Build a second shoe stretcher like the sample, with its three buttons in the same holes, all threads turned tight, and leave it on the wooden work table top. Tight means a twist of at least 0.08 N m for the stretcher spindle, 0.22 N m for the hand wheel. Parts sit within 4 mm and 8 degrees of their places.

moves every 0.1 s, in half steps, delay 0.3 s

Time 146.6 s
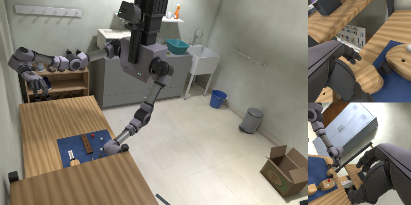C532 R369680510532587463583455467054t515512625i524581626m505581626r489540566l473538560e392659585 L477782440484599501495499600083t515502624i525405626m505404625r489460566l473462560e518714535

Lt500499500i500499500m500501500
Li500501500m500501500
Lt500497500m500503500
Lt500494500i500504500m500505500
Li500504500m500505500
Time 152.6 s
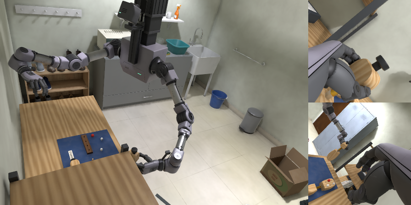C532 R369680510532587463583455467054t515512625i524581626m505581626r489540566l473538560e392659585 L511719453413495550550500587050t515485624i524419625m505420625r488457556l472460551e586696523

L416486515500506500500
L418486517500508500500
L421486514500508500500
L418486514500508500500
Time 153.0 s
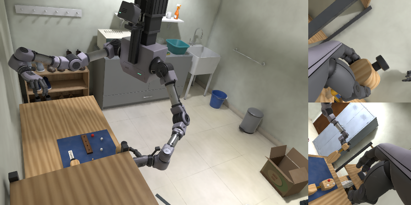C532 R369680510532587463583455467054t515512625i524581626m505581626r489540566l473538560e392659585 L493716457417493555555500584050t514485624i524419625m505420625r488457556l472460551e579701523

L418486514500508500500
L420486513500508500500
L419486516499508498500
L419486516499506498500
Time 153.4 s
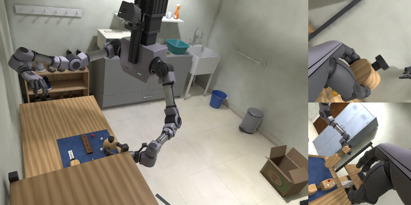C532 R369680510532587463583455467054t515512625i524581626m505581626r489540566l473538560e392659585 L476713460420493560560499580050t514485624i524419625m505420625r488457556l472460551e566707523

L419484516498506501500
L418484514498508501500
L418486514500508500500
L418486514502508499500t507465490
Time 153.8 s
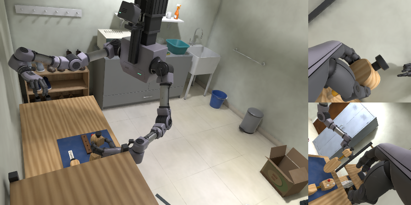C532 R370680510532587463583455467054t515512625i524581626m505581626r489540566l473538560e392659585 L458710464424494565565500576050t515485624i524419625m505420625r488457556l472460551e550710523

L416486515500508500500
L419486516500508500500
L421486514500506500500
L421486514499506498500
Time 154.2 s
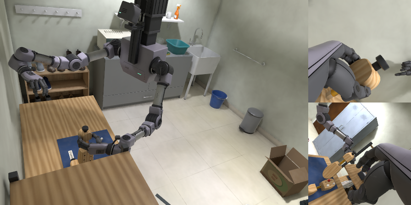C532 R369680510532587463583455467054t515512625i524581626m505581626r489540566l473538560e392659585 L440708468428493570570500572050t516485624i524419625m505420625r488457556l472460551e533709522

L418486517499508498500
L420486517500506500500
L424488519500504500500
L440494517500504500500t504465490
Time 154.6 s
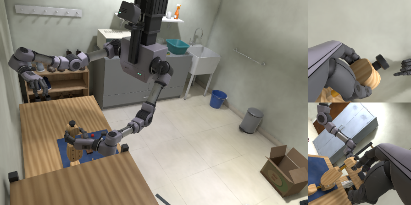C532 R369680510532587463583455467054t515512625i524581626m505581626r489540566l473538560e392659585 L422705471433494574574500568050t517485624i524419625m505421625r488457556l472460551e517704521

L454496515
L462496513
L465496514499500498500
L465496514
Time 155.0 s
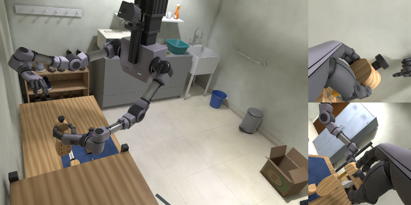C532 R369680510532587463583455467054t515512625i524581626m505581626r489540566l473538560e392659585 L408704476435493576576500565050t516485624i524419625m505420625r488457556l472460551e506697520

L464496515
L465498516
L465496516
L476498511
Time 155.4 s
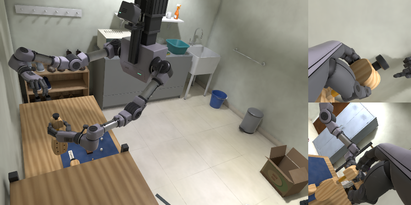C532 R369680510532587463583455467054t515512625i524581626m505581626r489540566l473538560e392659585 L401704479435494576576500565050t516485624i524419625m505420625r488457556l472460551e501694521

hold
hold
hold
hold
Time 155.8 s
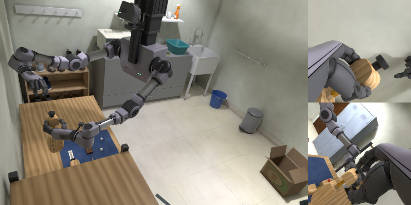C532 R369680510532587463583455467054t515512625i524581626m505581626r489540566l473538560e392659585 L396704482435494576576500565050t515485624i524419625m505420625r488457556l472460551e497692522

hold
hold
hold
hold
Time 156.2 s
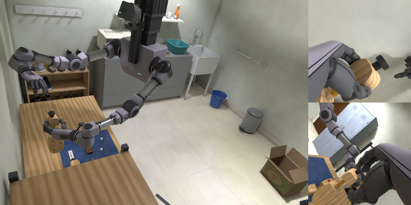C532 R370680510532587463583455467054t515512625i524581626m505581626r489540566l473538560e392659585 L396704482435494576576500565050t515485624i524419625m505420625r488457556l472460551e498692522

Lt504465490
hold
hold
hold
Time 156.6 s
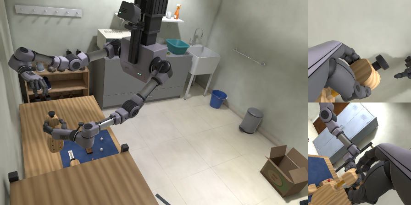C532 R369680510532587463583455467054t515512625i524581626m505581626r489540566l473538560e392659585 L396704482435494576576500565050t515485624i524419625m505420625r488457556l472460551e498692522

hold
hold
hold
hold
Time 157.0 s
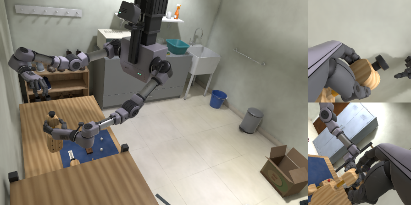C532 R369680510532587463583455467054t515512625i524581626m505581626r489540566l473538560e392659585 L396704482435494576576500565050t514485624i524419625m505420625r488457556l472460551e498692522

hold
hold
hold
hold
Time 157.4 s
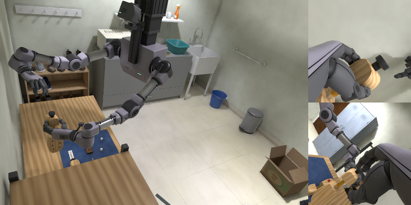C532 R369680510532587463583455467054t515512625i524581626m505581626r489540566l473538560e392659585 L396704482435494576576500565050t514485624i524419625m505420625r488457556l472460551e498692522

hold
hold
hold
B499499499
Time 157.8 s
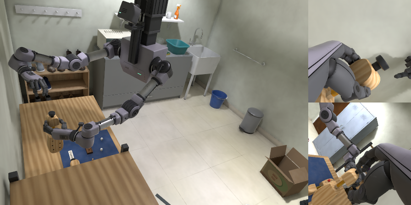C532 R369680510532587463583455467054t515512625i524581626m505581626r489540566l473538560e392659585 L396704482435494576576500565050t514485624i524419625m505420625r488457556l472460551e498692522

hold
B499499499
B499499499
B499498498
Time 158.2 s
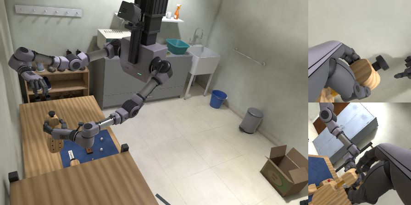C532 R369680511532587463583455467054t515512625i524581626m505581626r489540566l473538560e392659585 L395704482435494576576500565050t514485624i524419625m505420625r488457556l472460551e497692523

B498497498
B498497498
B498498498
B498498497
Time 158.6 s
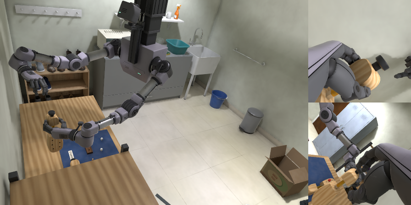C532 R368680512532587462583455466054t515512625i524581626m505581626r489540566l473538560e391659587 L394704484435494576576500565050t514485624i524419625m505420625r488457556l472460551e497692524

B497497497
B497496497
B497496497
Lt506465490i499517498 B497497497
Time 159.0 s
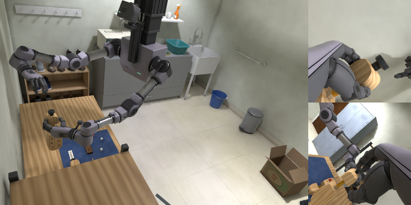C532 R367680515531587462583455466054t515512625i524581626m505581626r489540566l473538560e391659589 L393704486436494577577500564050t514485624i524419625m505420625r488457556l472460551e496692525

B497496497
B497496497
B497496496
B497496496
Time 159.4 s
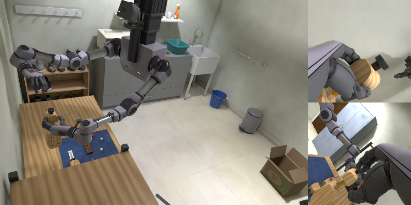C532 R366680518531587462582455465054t515512625i524581626m505581626r489540566l473538560e390659592 L392704489437494577577500563050t515485624i524419625m505420625r488457556l472460551e494692527

B497496496
B496496496
B496496496
B497496497
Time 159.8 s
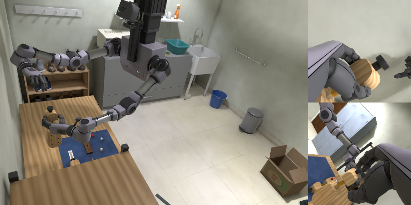C532 R364680522530587462582455464054t515512625i524581626m505581626r489540566l473538560e389659596 L389704493438494578578500562050t515485624i524419625m505420625r488457556l472460551e493692530

B497496497
B497496496
B497496496
B497496497
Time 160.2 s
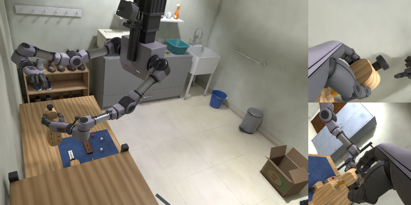C532 R363680525530587461582455463054t515512625i524581626m505581626r489540566l473538560e388659599 L388704496438494579579500562050t515485624i524419625m505420625r488457556l472460551e491692532

B497496497
B497497497
B497497497
B497497497
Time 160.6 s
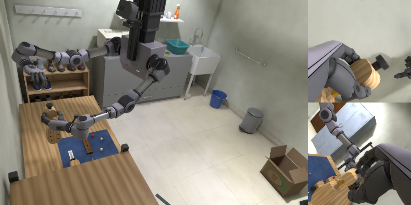C532 R361680529530587461581455462054t515512625i524581626m505581626r489540566l473538560e387659603 L386704500439494579579500561050t515485624i524419625m505420625r488457556l472460551e490692534

B498497497
B498497498
B498498498
B498498498
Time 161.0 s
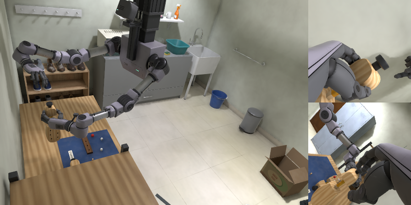C532 R360680533529587461581455461054t515512625i524581626m505581626r489540566l473538560e387659606 L384704503440494580580500560050t515485624i524419625m505420625r488457556l472460551e489692536

hold
B499498499
hold
hold
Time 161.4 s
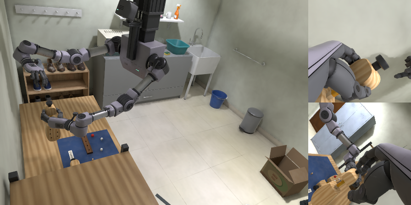C532 R359680534529587460581455461054t515512625i524581626m505581626r489540566l473538560e387659607 L383704504441494580580500560050t515485624i524419625m505420625r488457556l472460551e488692537

B499500499
hold
hold
B500499500
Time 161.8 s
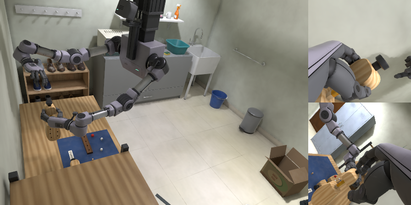C532 R359680535529587460580455461054t515512625i524581626m505581626r489540566l473538560e387659608 L383704505441494580580500559050t515485624i524419625m505420625r488457556l472460551e488692538

hold
B499499499
B499498498
hold
